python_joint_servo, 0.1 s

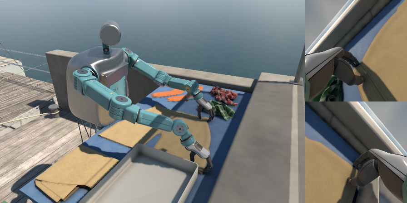R joints 89 27 -98 41 -109 42 -144, 731 -313 16, 0 0 -100, 99 -16 0, 43, tips 15 18 124, 21 76 125, 4 76 125. L joints 65 12 -46 63 28 -65 26, 686 121 16, 0 0 -100, -99 15 0, 43, tips 15 -18 124, 21 -76 125, 4 -76 125. Torso joints 246. Base. Camera 818 -1096 752, -33 83 -46, 93 36 -3
right.servo_j([1.555, 0.469, -1.704, 0.722, -1.894, 0.727, -2.519])
right.gripper.move(0.043)
right.move_thumb(0.015, 0.018, 0.124)
right.move_index(0.021, 0.076, 0.125)
right.move_middle(0.004, 0.076, 0.125)
left.servo_j([1.132, 0.215, -0.809, 1.094, 0.483, -1.139, 0.455])
left.gripper.move(0.043)
left.move_thumb(0.015, -0.018, 0.124)
left.move_index(0.021, -0.076, 0.125)
left.move_middle(0.004, -0.076, 0.125)
torso.move(0.246)
base.move(0.000, 0.000, 0.000)

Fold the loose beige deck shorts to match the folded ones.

right.servo_j([1.549, 0.463, -1.703, 0.710, -1.892, 0.723, -2.525])
right.gripper.move(0.044)
right.move_index(0.021, 0.077, 0.125)
left.servo_j([1.130, 0.214, -0.810, 1.089, 0.482, -1.135, 0.455])
left.gripper.move(0.044)
left.move_thumb(0.016, -0.017, 0.124)
left.move_middle(0.004, -0.075, 0.125)
